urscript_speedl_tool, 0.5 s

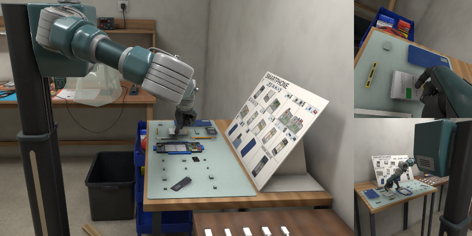R 18 426 1046, -14 99 -1, 26 4 97, 38, tips 15 11 114, 15 84 115, 7 44 74, -10 40 66, -22 40 59. Base. Camera 1306, 1 33 94, 100 -2 0

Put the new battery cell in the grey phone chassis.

speedl(in_tool([0.025, 0.062, 0.009, 0.02, -0.01, -0.63]), a=5)
rq_move(153)
set_thumb([0.000, 0.000, 0.000])
set_index([0.000, 0.000, 0.000])
set_middle([0.000, 0.000, 0.000])
set_ring([0.000, 0.000, 0.000])
set_little([0.000, 0.000, 0.000])
set_base([0.000, 0.000, 0.000])
